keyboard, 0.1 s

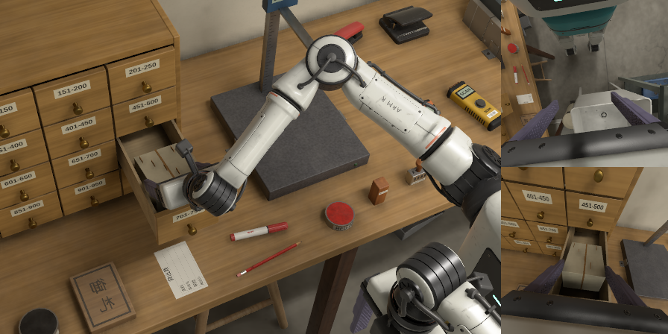R -82 1248 919, -32 69 64, 89 0 45, 99. L 250 1004 423, 0 100 0, 45 0 -89, 128. Camera 1477, 5 79 61, 100 -6 0

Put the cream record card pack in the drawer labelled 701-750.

R> z20
